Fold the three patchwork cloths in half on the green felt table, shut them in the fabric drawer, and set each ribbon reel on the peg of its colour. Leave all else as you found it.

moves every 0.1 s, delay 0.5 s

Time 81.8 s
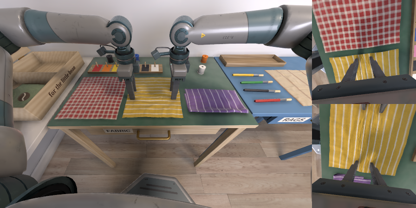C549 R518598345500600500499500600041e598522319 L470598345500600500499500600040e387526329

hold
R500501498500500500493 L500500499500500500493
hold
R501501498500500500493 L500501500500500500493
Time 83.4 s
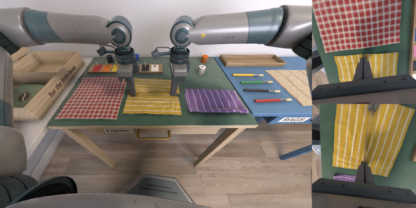C549 R518598345500600500500500600002e599522319 L470598345500600500499500600002e387526329

R501493499 L500493499e501494499
R501485499 L500485499
R500477499 L501477499
R501472499 L501472499
R501470499 L500470500
R501470501 L500469501
R501469503e496484495 L500469503
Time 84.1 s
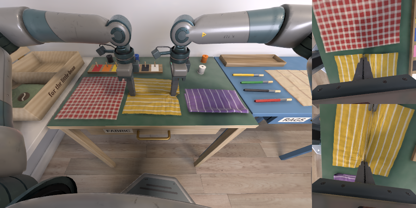C549 R518597345500600500500500600002e599522318 L470597345500600500499500600002e387524328

R501470504e495483495 L500470504
R501470507e494485496 L500470507
R501471508 L500470509
R501472510 L500471511
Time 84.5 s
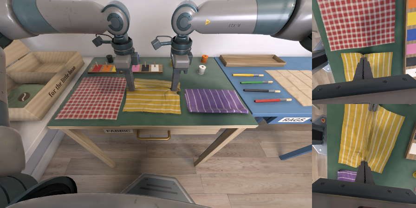C549 R519587345500600500500500600002e599517317 L470587345500600500499500600002e387520327

R501472512 L500472512e506487498
R501472512 L499473512
R501473512 L500473512
R501475511 L500475511
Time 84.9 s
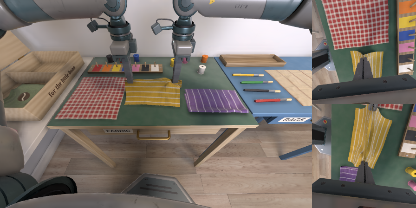C549 R519576348500600500500500600002e597511315 L470576348500600500499500600002e388515325

R501480509 L500479509
R501485506 L500485506
R500491503
L500496500
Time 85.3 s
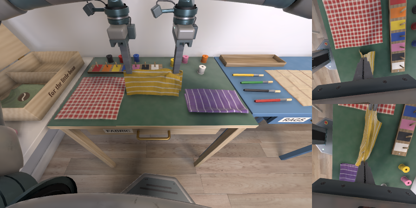C549 R519568352500600500500500600002e595508315 L470568352500600500499500600002e390511324

hold
hold
hold
hold
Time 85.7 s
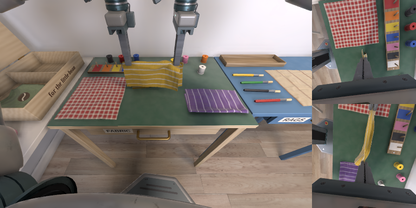C549 R519562355500600500500500600002e593506314 L470562354500600500499500600002e392509324

hold
R503500498 L501499499
hold
hold
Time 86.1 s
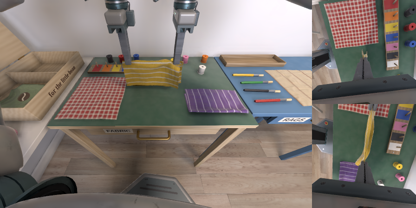C549 R519562355500600500500500600002e593505314 L470562354500600500499500600002e392509324

L501500499
hold
hold
hold
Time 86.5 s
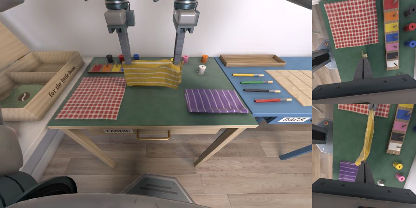C549 R519562355500600500500500600002e593506314 L470562354500600500499500600002e392509324

hold
hold
hold
hold
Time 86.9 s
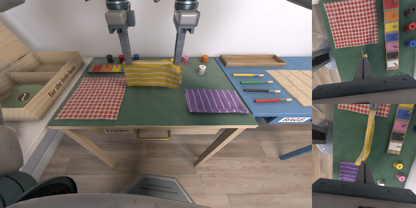C549 R519562355500600500500500600002e593506314 L470562355500600500499500600002e392509324

hold
hold
hold
R501498495 L500498495
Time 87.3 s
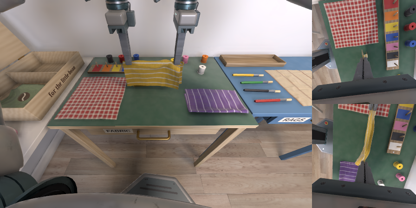C549 R519562355500600500500500600002e593506314 L470563355500600500499500600002e392509325

R501497491 L500497490
R501495482 L500495482
R501494474 L500493474
R501493468 L500493468e494492492
R501493465 L500493465
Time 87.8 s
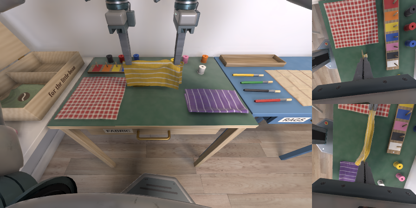C549 R519562354500600500500500600002e593506314 L470562354500600500499500600002e392509324

R501494464e509491491 L501494464
R501495464e509491491 L501495464
R501498464e508492491 L500497464
R501500464e508494492 L500499464
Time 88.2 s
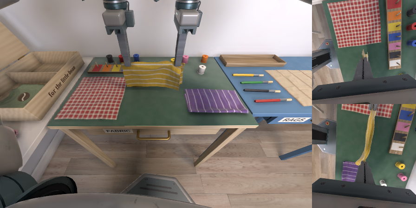C549 R519561346500600501500499600002e596504312 L470561346500600500499500600002e390507323

R501501464 L500501464
R501501464 L500501464
R501501464 L500501465
R501501466 L500501467
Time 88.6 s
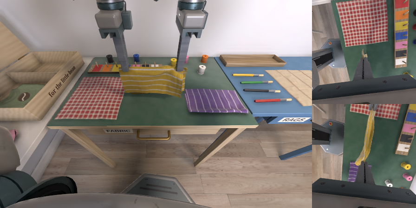C549 R519559335500600501500499600002e599500309 L470559334500600500499500600002e388504320

R501501473 L501501473
R501501481 L500501481
R501503491 L500502491
R500505500498499500500 L500504499498500500500e500502501
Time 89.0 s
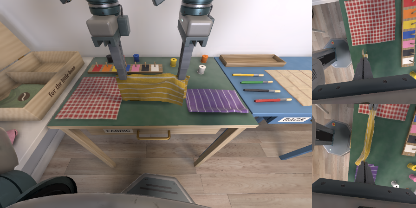C549 R519560324500600501500499600002e602498306 L470560324500600500499500600002e386502317

R500509507497499500500 L500508506497500500500
R500512512496500499500 L500512511496500500500
R501515515496500499500 L500516515496500500500
R501517516495500499500 L500517517496500500500
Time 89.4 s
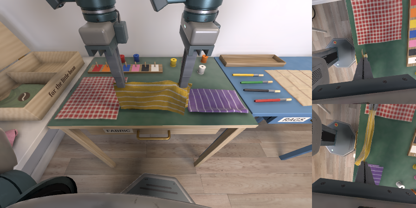C549 R520561317500600500500500600002e603497305 L470561317500600500499500600002e386501317

R501518516495500500500e497516511 L500518517496500500500
R500518516495500500500 L500518516495500501500
R500518516495500500500 L500518516495500501500
R500518516496500500500 L500518516495500501500
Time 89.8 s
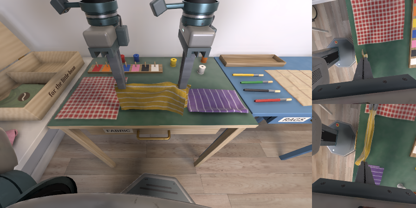C549 R519565321500600495499505600002e602501307 L470565321500600495499505600002e386504318

R501518516496500500500 L500518517495500500500
R501518516496500500500 L500518516495500500500
R501518516495500500500 L500518516495500500500
R501518516495500500500 L500518516496500500500
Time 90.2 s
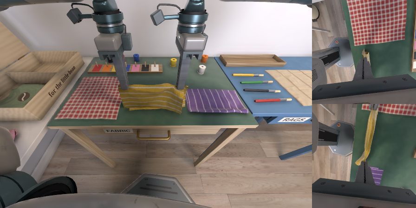C549 R519571326500599490499510599002e601506311 L470571326500599490499510599002e386509322

R501518516495500500500 L500518516496500500500e505513508
R501518516495500500500 L500518516496500500500
R500518516495500500500 L500518516495500500500
R500518516495500500500 L500517516495500500500
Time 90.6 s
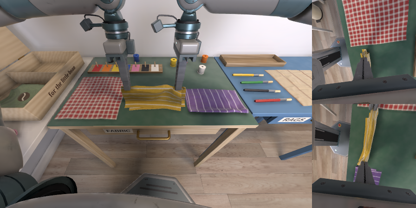C549 R519577332500599484499516599002e599512315 L470577332500599484499516599002e387515325

R500518516495500499500 L500517516495500500500
R501517517496500499500 L500517517495500500500
R501517517496500500500 L500517517495500501500
R501516517496500500500 L500517517496500501500
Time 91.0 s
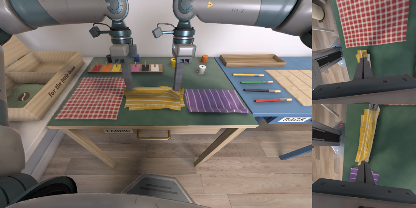C549 R519584338500597477499523597002e597518318 L470584338501597477499523597002e389520328

R501516517495500500500 L500516516496500500500
R501514516496500500500 L500514516496500500500
R500512512497500500500 L499511513
R501508508498500500500 L500508509498500500500
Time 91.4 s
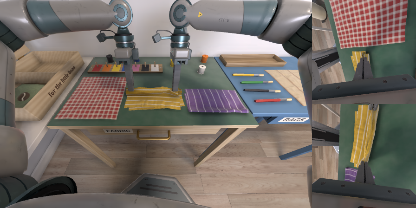C549 R519589344500596472500528596002e593524321 L470589343501596472499528596002e391525330

R501504504
hold
hold
L500499500
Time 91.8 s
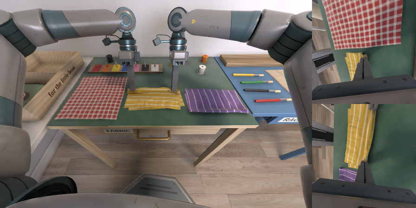C549 R519595350500594467500533594002e590529324 L470595349501594467499534594002e394530333

hold
hold
R501501499500499500514 L500499499500500501514
R501500499500499500526 L500498499500500501526
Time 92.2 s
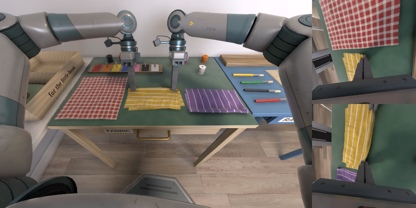C549 R519596351500594466500534594002e589530324 L470596350501594466499534594002e394531334

R501499499 L500497499
R500496499e497496500 L501496499
R500493499 L501493499
R500490500500501500506 L501490500500500500506e503494500
R500484501 L500483501e502491499
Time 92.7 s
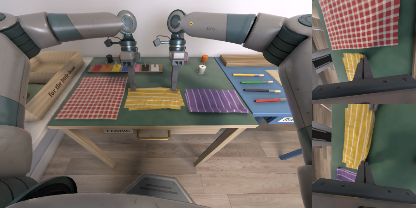C549 R519596351500594466499534594028e589530324 L470596350500594466499534594028e395531333

R499478502501500500505 L499478502501500500505e502488498
R497477501505500500500 L497478501505500500500e497487495
R495480500510500500505 L495481500510500500505
R494485498515500500500 L493485499515500500500
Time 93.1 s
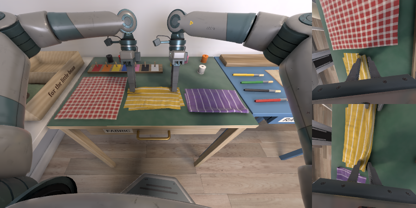C549 R519594351500594466499534594034e588528324 L470594350500594466499534594034e395529333

R492488498518500500504 L493487498518500500504
R492490497519500500500 L492489498518500500500
R492491498518500500500 L492491497517500500500
R494492498515500501500 L493493498514500500500
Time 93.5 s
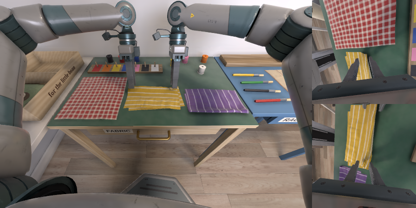C549 R519588351500595468499532595044e588524323 L469588351500595469499531595044e394525331

R495495498510500501500 L496495498510500500500
L498497499506500500500
R499498499502500500500 L500498499502500500503
hold
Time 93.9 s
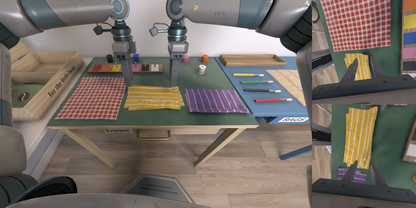C549 R516584351501600491499509600048e591517320 L466584351500600491499509600048e387520327

hold
hold
hold
hold
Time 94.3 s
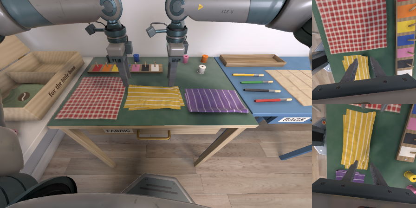C549 R514583351500600499499501600048e593514318 L465583351500600500499500600049e384519325

R495500499 L494499498
R487500498500500500503 L486499497e489500493
R472500496 L472500496
R459500494 L459500495
R449500493 L450500494
R445500493 L446500494
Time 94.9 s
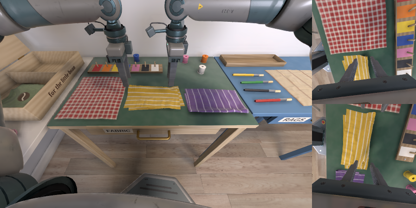C549 R514583351500600500499500600048e592514318 L465583351500600500499500600051e384519324

R444500493e448497508 L445500493
R444500493 L445500493500500501503
R444500493501500501503 L445500492e464512465
R443500493 L445500492
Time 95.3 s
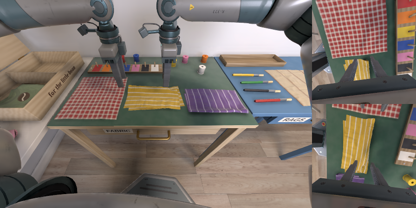C549 R504583350500600500499501600051e582514321 L455583350500600500499500600051e374521318

R444500493 L445500493
R444501493 L445500493
R444502493 L445501494
R446505493 L447504493
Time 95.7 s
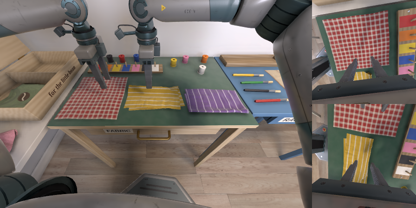C549 R486584348501600499499501600051e564513324 L437584348501600500499500600054e361526307

R457516494 L458516494
R471528496 L471528495
R486531498 L486531498
R495526499 L495525499e496507494
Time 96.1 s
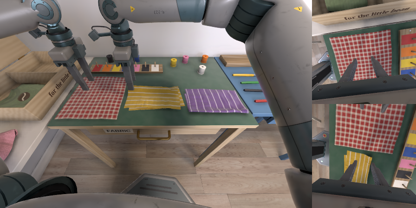C549 R466584346500600500499500600054e546514324 L418584346501600500499500600054e350532294

R499518499 L499517499
R501512499 L500512498
R501509499 L501509499
R501507499 L501508499
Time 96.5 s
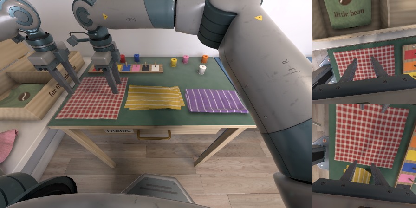C549 R452592345500600500499500600054e535519323 L404592344500600499499501600054e345538286

R501505499
hold
hold
hold
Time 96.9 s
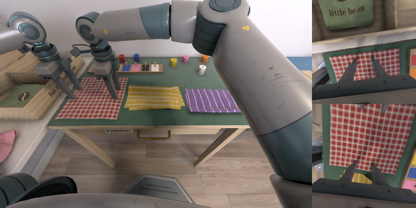C549 R452597345500600500499500600054e534522324 L403597344500600500499500600054e344539285

R501501499500500499493 L501501499500500500494
hold
hold
hold
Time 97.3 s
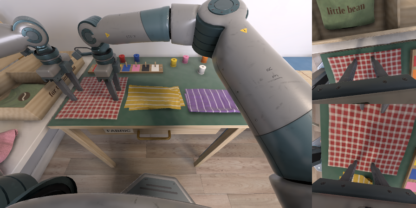C549 R451598345500600500499500600054e534523325 L403598344500600500499500600054e344540285

R501501499500500500493 L501501499500500500492
hold
R501501499500500500493 L501501500500500500493
hold
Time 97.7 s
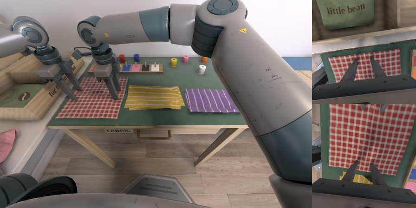C549 R451598345500600500499500600048e534523325 L403598344500600500499500600048e344540285

R501501500500500500492 L501501499500500500492
hold
R501501500500500500493 L500501499500500500493
hold
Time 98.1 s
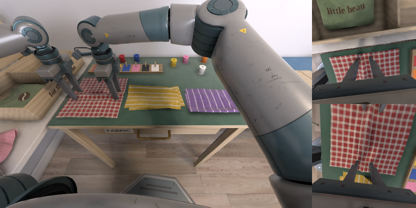C549 R451598345500600500499500600034e534523325 L403598344500600500499500600034e344540285

R501501499500500500493 L500501499500500500493
hold
R501501499500500500493 L501501500500500500493
R501501500500500500493 L501501500500500500493
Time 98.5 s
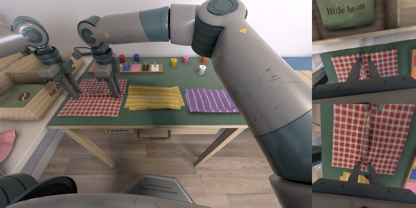C549 R451598345500600500499500600020e534523325 L403598344500600500499500600020e344540285

L501501500500500500495
hold
hold
hold
